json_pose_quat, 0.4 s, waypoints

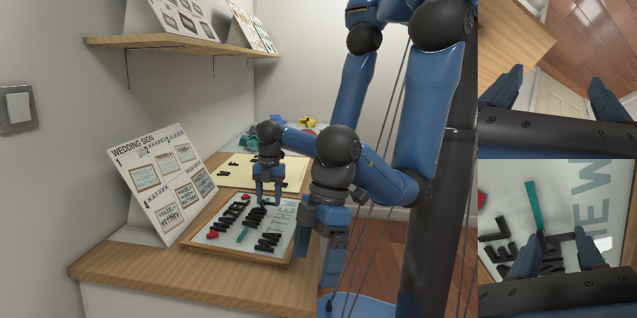R 421 4 47, 0 -1 -100, -95 33 0, 49. L 374 435 108, 17 12 -98, -30 95 7, 94. Base. Camera 501 944 463, 1 -96 -28, -100 -1 -2
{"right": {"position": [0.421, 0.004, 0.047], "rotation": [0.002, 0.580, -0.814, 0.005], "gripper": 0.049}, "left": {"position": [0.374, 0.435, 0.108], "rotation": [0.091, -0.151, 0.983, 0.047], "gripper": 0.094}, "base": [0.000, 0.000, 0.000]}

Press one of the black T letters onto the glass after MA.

{"right": {"position": [0.415, 0.104, 0.045], "rotation": [-0.001, 0.575, -0.818, 0.002], "gripper": 0.039}}
